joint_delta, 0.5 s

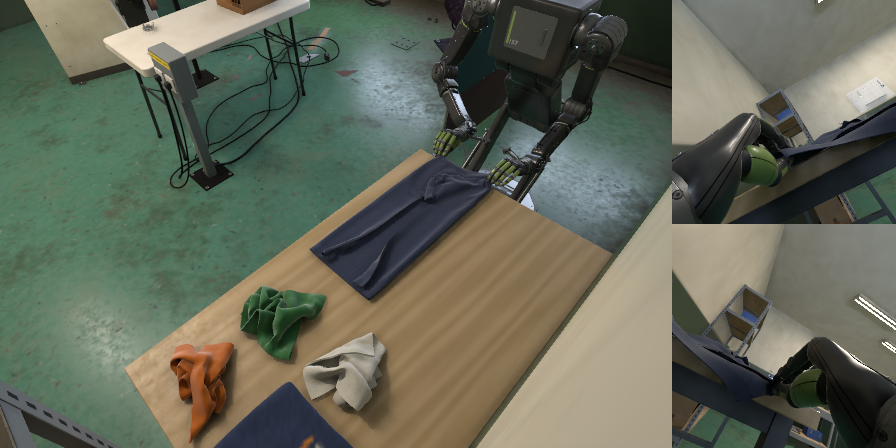R joints 10 20 -67 85 -101 -64 125, 451 -37 812, 92 14 -36, 36 -1 93, 0, tips 15 39 125, 21 53 126, 4 53 127, -12 47 122, -28 49 109. L joints -18 -1 1 92 -16 34 18, 452 174 814, 92 -15 -36, -36 1 -93, 0, tips 17 -47 121, 22 -58 125, 4 -56 125, -13 -53 122, -28 -55 109. Torso joints 437. Base. Camera 1560 608 1849, -42 -50 -76, -73 69 -5

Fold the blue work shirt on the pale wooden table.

R471526516603543526416500t504537481i498478490m501487493r500500500l500500500 L451507489603497421512500t502478488i498516494m501511495r500501500l500501500 B500500500
